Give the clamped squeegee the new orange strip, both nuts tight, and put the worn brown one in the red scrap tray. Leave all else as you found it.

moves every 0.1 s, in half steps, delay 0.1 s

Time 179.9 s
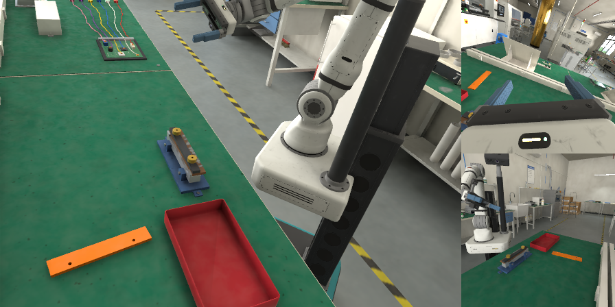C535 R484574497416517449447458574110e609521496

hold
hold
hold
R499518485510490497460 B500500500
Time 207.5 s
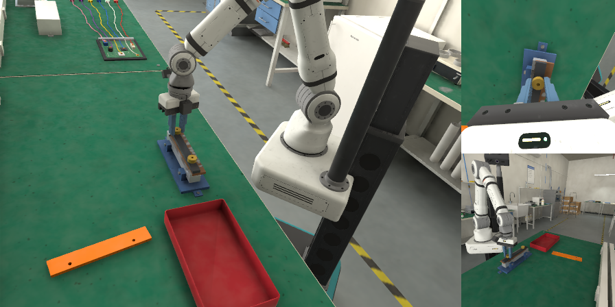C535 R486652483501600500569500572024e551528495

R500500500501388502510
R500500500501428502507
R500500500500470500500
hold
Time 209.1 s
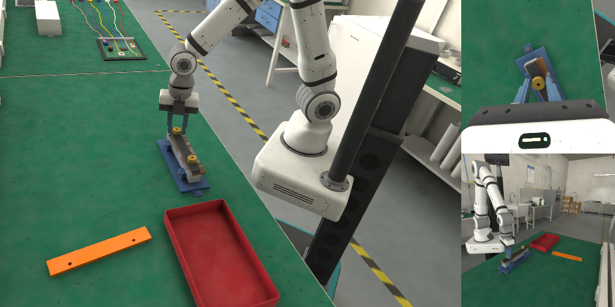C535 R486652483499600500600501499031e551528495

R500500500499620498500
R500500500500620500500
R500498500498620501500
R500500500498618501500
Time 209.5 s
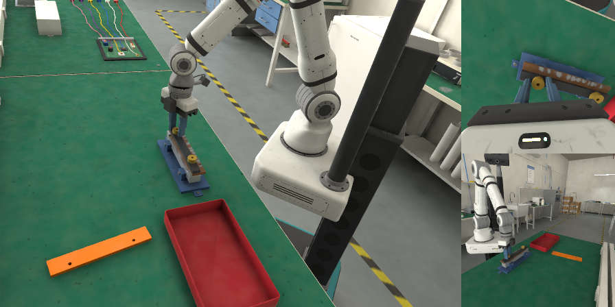C535 R486652483500600500566500425031e551528495

R500500500497618499500
R500500500499618498500
R500500500499620498500
R500500500500620500500
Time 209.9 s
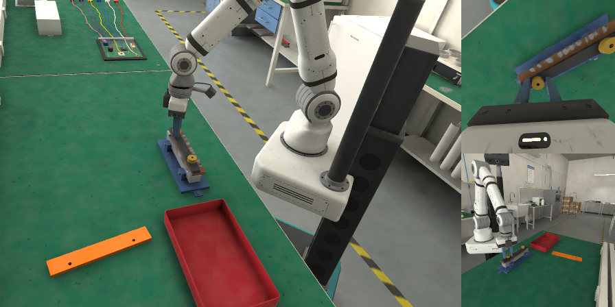C535 R486652483500600500489500401031e551528495

R500500500498620501500
R500498500498618501500
R500498500497618499500
R500500500497620499500
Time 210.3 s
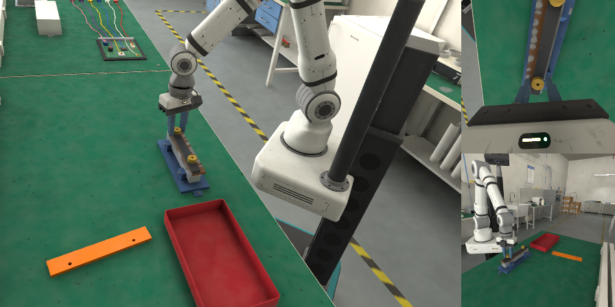C535 R486652483499600500419500441031e551528495

R500500500499620498500
R502500499500620500500
R500500500500618500500
R500500500498618501500
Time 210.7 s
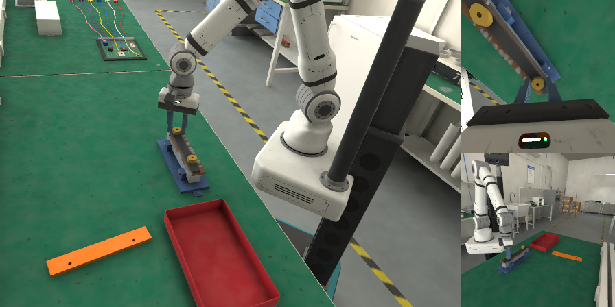C535 R486652483500600500402500521031e551528495

R500500500497620499500
R500500500497612499500
R500500500500572500500
R500500500500530500500
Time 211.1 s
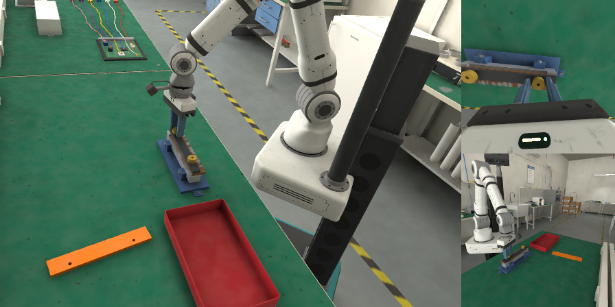C535 R486652483500600499449501586031e551528496

hold
R501498502500500500469
hold
hold
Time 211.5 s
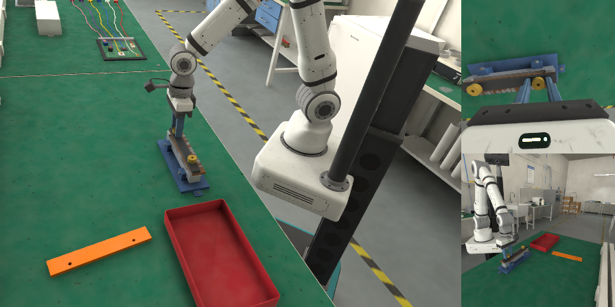C535 R486652483500600500461500592031e551528496

hold
R500500500
hold
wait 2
R500500500500454500500
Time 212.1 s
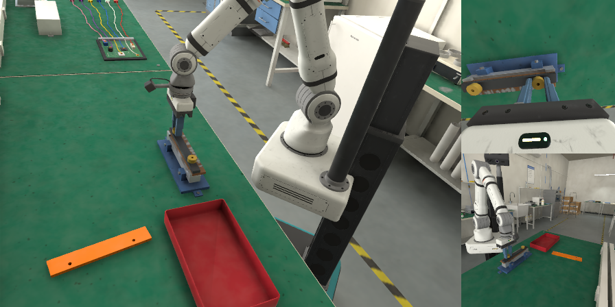C535 R487652483500600500460500592024e551527496

R500500500503406501500
R500500500503382501500
R500500500501382502500
R500498500501382502500
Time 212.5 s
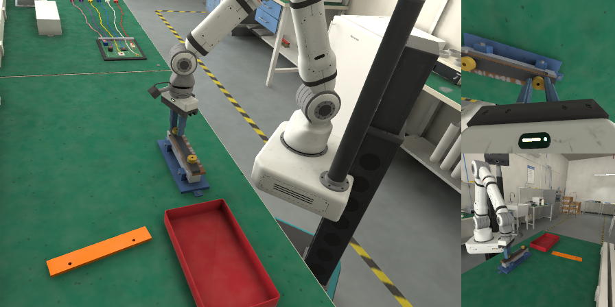C535 R487652483500600500420500560024e551528495

R500498500501380502500
R500498500503380501500
R500498500501380502500
R500498500501380502500
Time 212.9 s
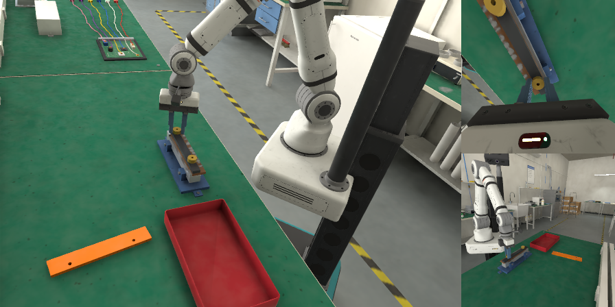C535 R486652483500600500402500482024e551528496

R500498500501382502500
R500498500501382502500
R500498500501380502500
R500498500501380502500
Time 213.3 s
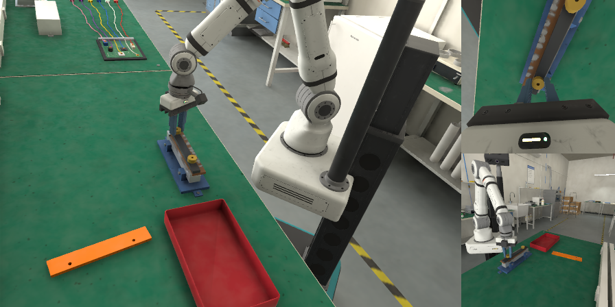C535 R486652483500600500448500415024e551528496

R500496500503380501500
R500496500503382501500
R500496500503380501500
R500496500501380502500
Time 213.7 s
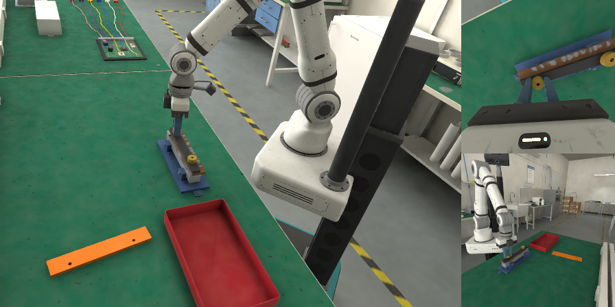C535 R486652483500600500528500404024e551527496

R500496500501380502500
R500496500503382501500
R500496500503382501500
R500496500501380502500
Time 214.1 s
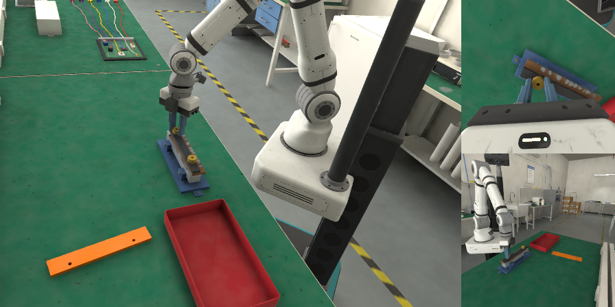C535 R486652483500600499590499457024e551528496

R500496500501380502500
R500496500501380502500
R500494500501380502500
R500494500501382502500
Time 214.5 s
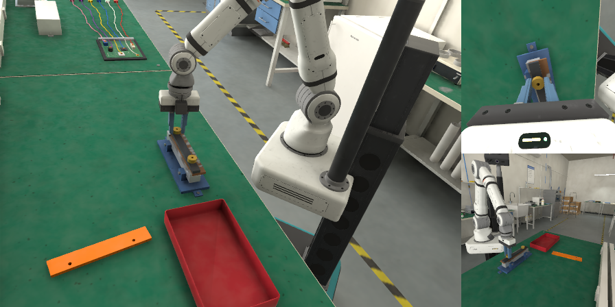C535 R487651483501600500593499538024e551528495

R500494500501382502500
R500494500501380502500
R500500500501388502500
R500500500500428500500
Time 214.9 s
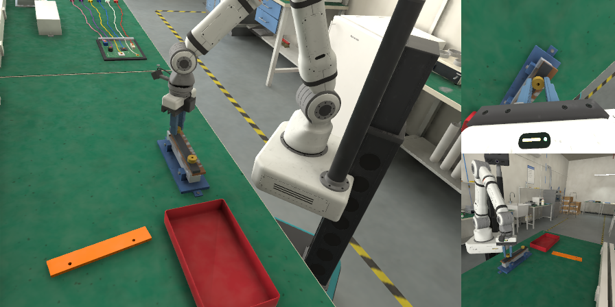C535 R486651483500600500534500594024e551527495

R500500500500470500500
hold
hold
hold
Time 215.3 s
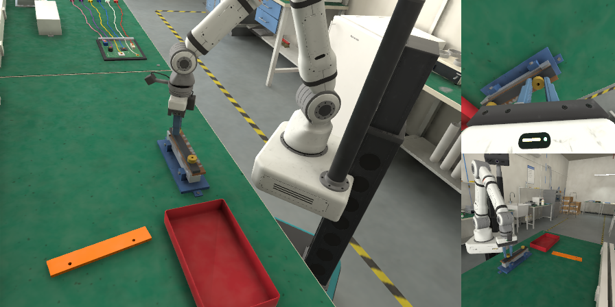C535 R486651483500600500502500600024e551527496

R500492500
R499482498500502500500
R487474493500516500500
R473472488500532500500
R457480480499552498500
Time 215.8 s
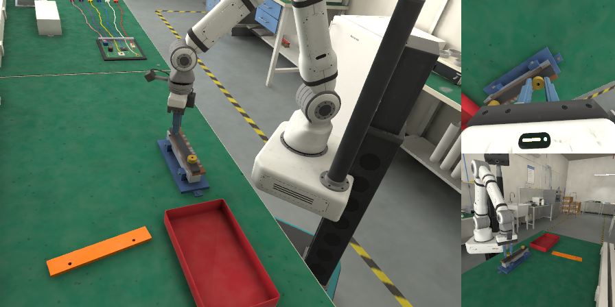C535 R486648482499600500506500600024e553527496

R448490476497566499500
R446500472498574501500
R450508475500576500500
R456518478500576500500
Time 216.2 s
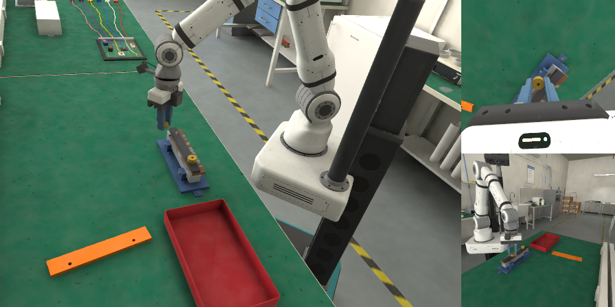C535 R476645478500600500547500588024e547529494

R461532483500576500500
R472544486498576501500
R481554490498576501500
R491560496498570501500
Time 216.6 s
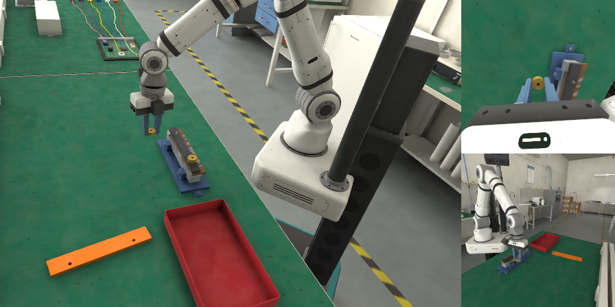C535 R468651474500600500585500552024e538535491

R497564499500560500500
R500558500500536500500
R500546500500514500500
R500530500
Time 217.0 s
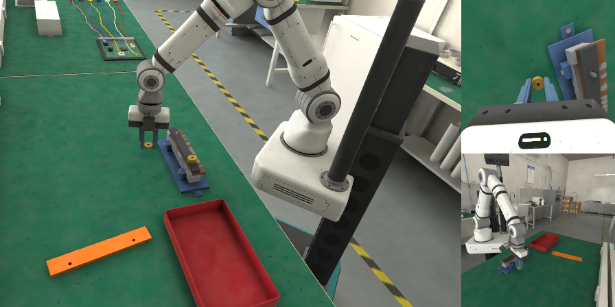C535 R467664473500600500599500514024e531540489

R500520500500500500514
R500508500
hold
hold
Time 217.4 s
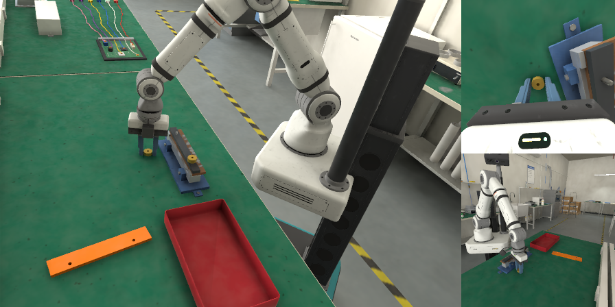C535 R467669473500600500599500513033e528542488

hold
hold
R500484500
R500462500500504500500
R502432499500520500500
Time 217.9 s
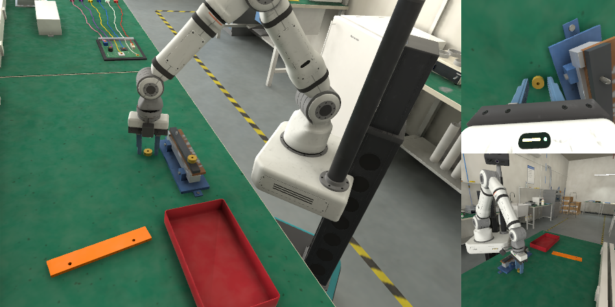C535 R467667473500600500599500513038e529542488

R507414496500538500500
R522412486500554500500
R540426474500560500500
R558454464500562500500
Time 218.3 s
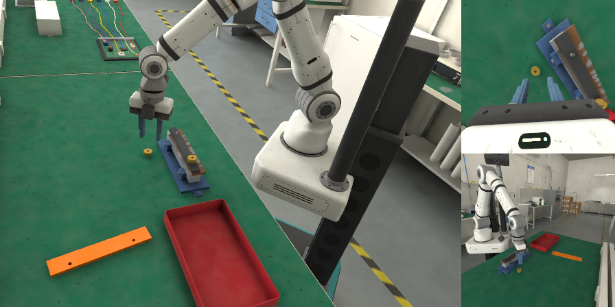C535 R470650471499600500599501484038e538535490

R567476459499564498500
R571492455497564499500
R572498452497564499500
R578500451499562498500
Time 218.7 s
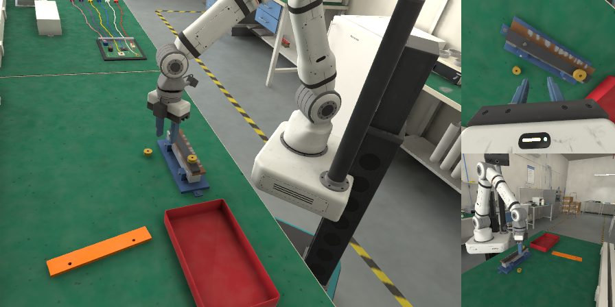C535 R483646463499600500582501443038e549529488

R578500451499560498500
R573502454499550498500
R563506461499536498500
R538520474499520498500
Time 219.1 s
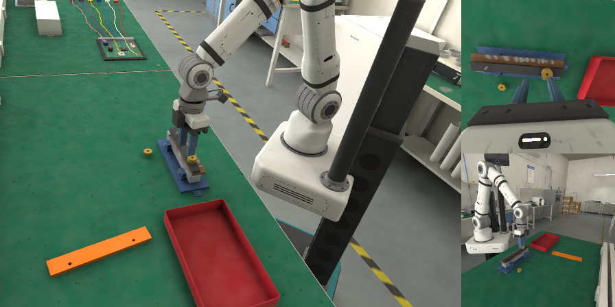C535 R498646453499600500555501416038e558526486

R515532490
R502532499
R498522501500500500462
R500510500
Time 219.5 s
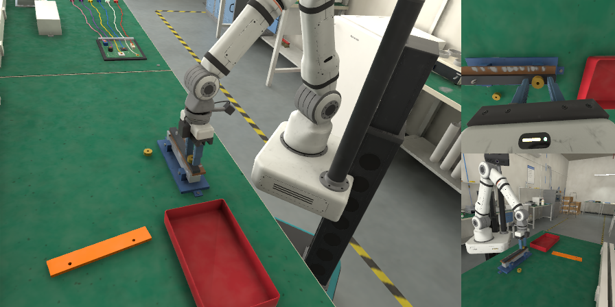C535 R501652451500600500550500413038e558527484

hold
hold
hold
hold
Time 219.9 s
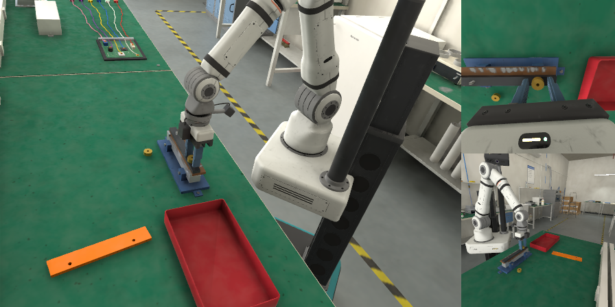C535 R501653451500600500550500413037e557527483

hold
hold
hold
hold
R500498500500454500500
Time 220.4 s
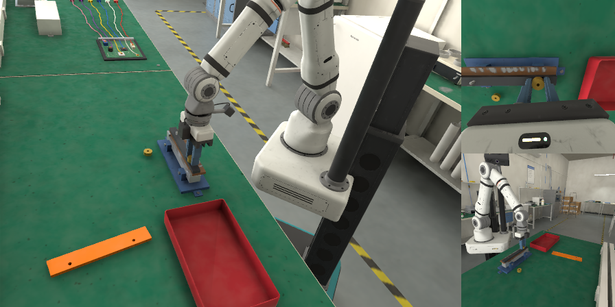C535 R501653451500600500550500413024e557527483

R500498500500406500500
R502498499501382502500
R502498499501382502500
R502498499501382502500
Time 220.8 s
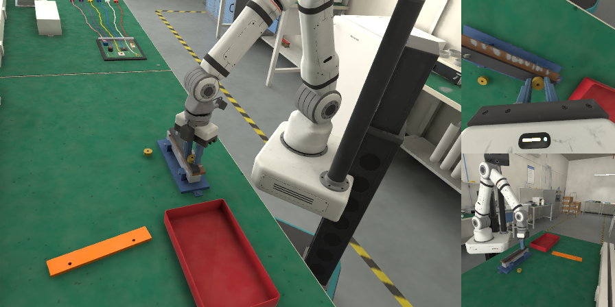C535 R501653451500600500586500449024e557527484

R502498499501380502500
R502498499501380502500
R502498499502380504500
R502498499502380504500
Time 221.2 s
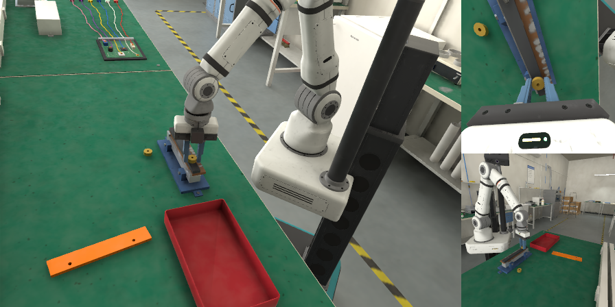C535 R501653451500600499596500530024e557527484

R502498499501380502500
R502498499501380502500
R502498499501382502500
R503498501501382502500
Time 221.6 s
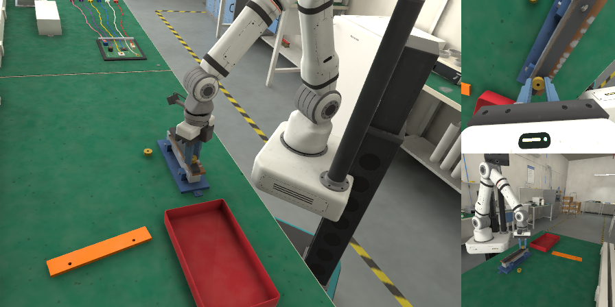C535 R501652451500600500542500591024e557527484

R503498501500388500510
R503498501500426500506
R503498501500470500500
hold
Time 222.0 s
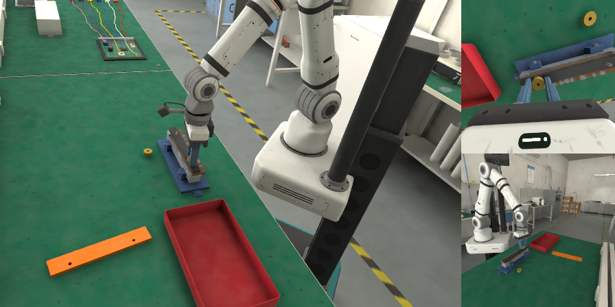C535 R501652451500600500472500596031e557527484

hold
hold
R500500500500546500500
R500500500500592500500
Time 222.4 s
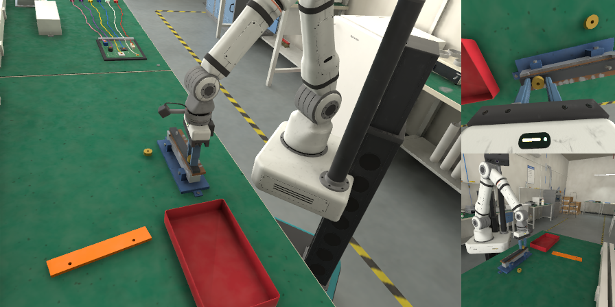C535 R501652451500600499471500596030e557527484

R500500500499618498500
R500500500499620498500
R500500500499620498500
R500500500500618500500
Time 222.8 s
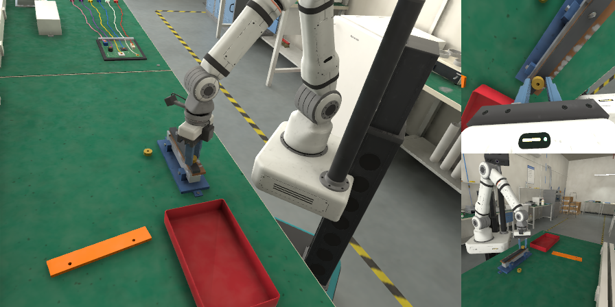C535 R501652451500600500550500587030e557527484

R500500500500618500500
R500500500500620500500
R502500499497620499500
R502500499497618499500
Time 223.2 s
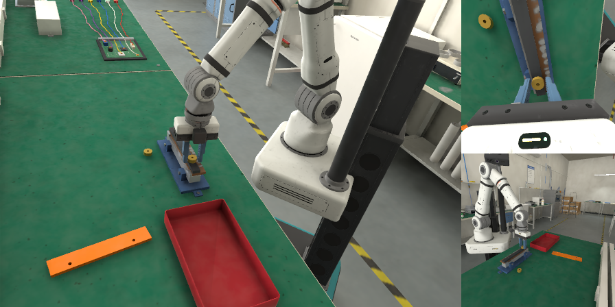C535 R501652451499600500598500521030e557527483

R500500500499618498500
R500500500499620498500
R500500500499620498500
R501498502500620500500
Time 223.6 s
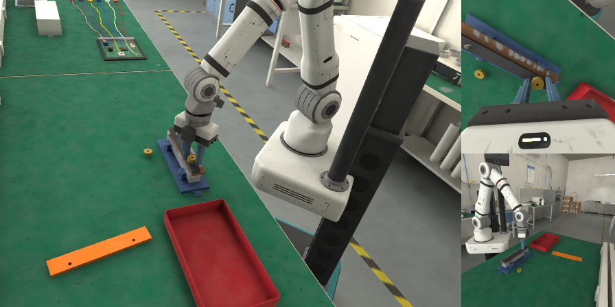C535 R501653451500600500581500442030e557527484

R500500500500618500500
R500500500498618501500
R500500500497620499500
R500498500497620499500
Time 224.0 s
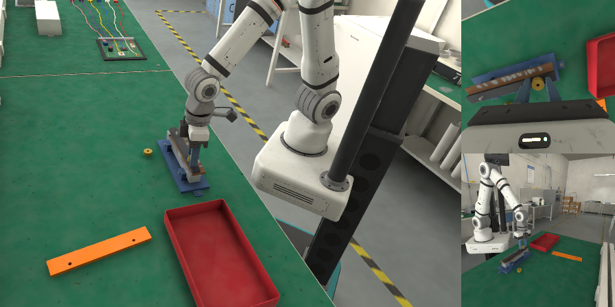C535 R501653451499600500512500401030e557527483

R500500500499620498500
R500500500499618498500
R500500500499618498500
R500500500498620501500
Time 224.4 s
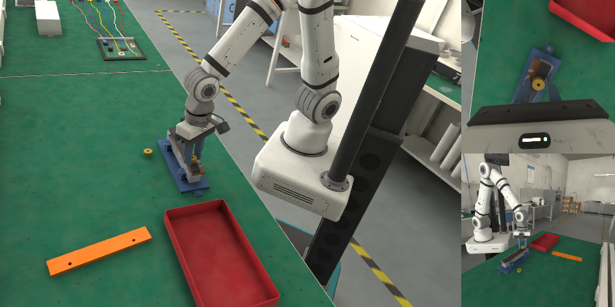C535 R501652451500600500434500425030e557527484

R500500500498620501500
R500500500498618501500
R500500500499618498500
R500500500499620498500
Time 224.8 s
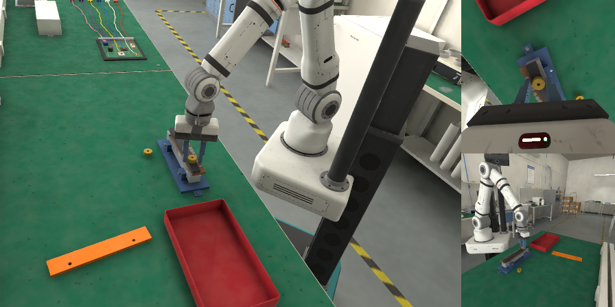C535 R501653451499600500400499498030e557527484

R500500500499620498500
R500498500498612501500
R500498500500572500500
R500500500500530500500
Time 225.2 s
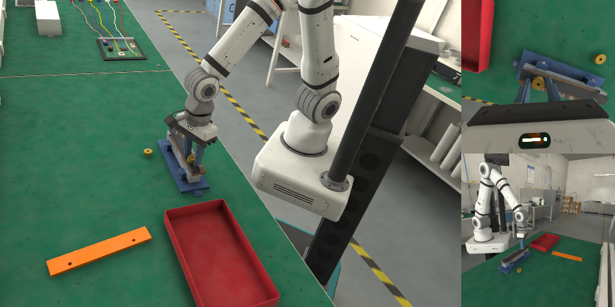C535 R501652451499600500429500570030e557527484

hold
R500500500500500500469
hold
hold
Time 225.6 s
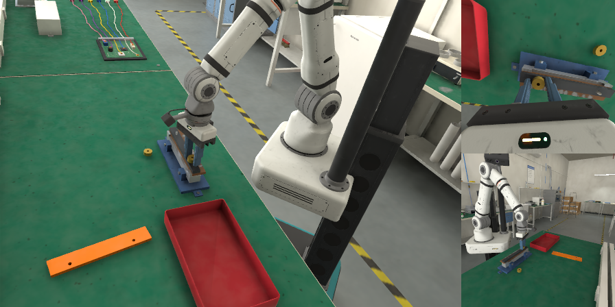C535 R501653451500600500433500574030e557527483

hold
hold
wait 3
R502500499500454500500
R502500499500406500500
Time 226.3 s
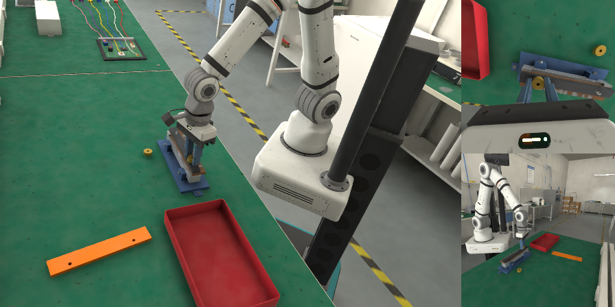C535 R501653451500600500433500574024e557527483

R502500499501382502500
R502500499501380502500
R502500499501380502500
R502500499501380502500
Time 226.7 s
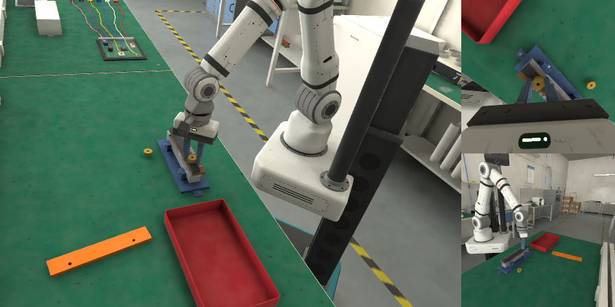C535 R501653451500600500401500512024e557527484

R502500499501380502500
R502500499501378502500
R502500499501378502500
R502500499501380502500
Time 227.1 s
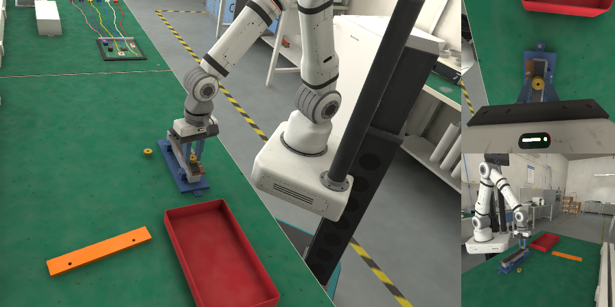C535 R501652451500600500425500434024e557527484

R502500499501380502500
R503500501501378502500
R503500501501378502500
R503500501501380502500
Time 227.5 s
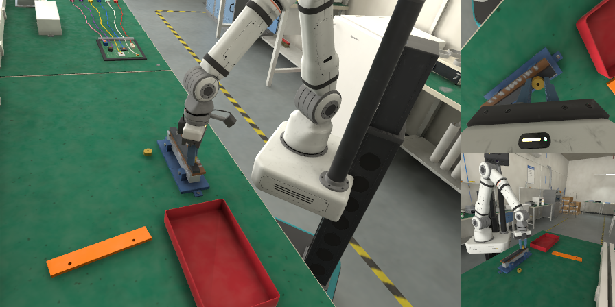C535 R501652451500600500499500400024e557527484

R503500501503380501500
R503500501503380501500
R503500501503380501500
R503500501503380501500
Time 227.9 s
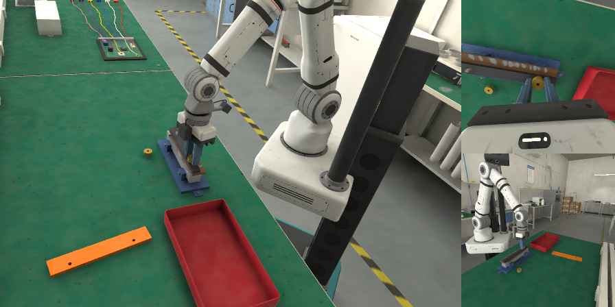C535 R501652451499600499573500432024e557527484

R503500501503378501500
R503500501504378503500
R503500501502378504500
R503500501501380502500
